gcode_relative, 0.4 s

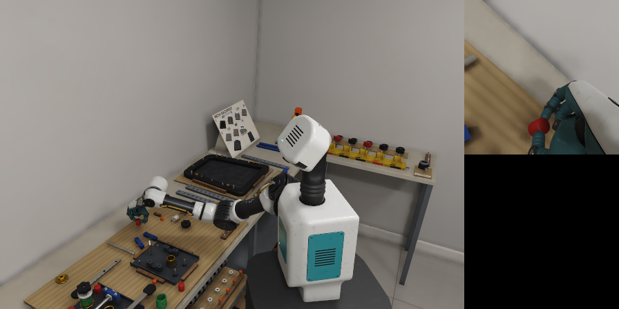R 573 -553 841, 0 -1 -100, 87 -50 0, 7, tips 18 31 107, 18 62 109, 7 44 67, -10 40 59, -21 40 54. Base. Camera 338 784 1773, -12 -90 -42, -99 12 2

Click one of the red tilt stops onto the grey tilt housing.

G91 G1 X-47.3 Y74.7 Z9.3 A-0.1 B-0.3 C11.6 S0.0
M100 (middle) 0.0 1.1 -2.4
M100 (ring) -0.4 0.7 -1.0
M100 (little) -0.2 0.6 -1.2
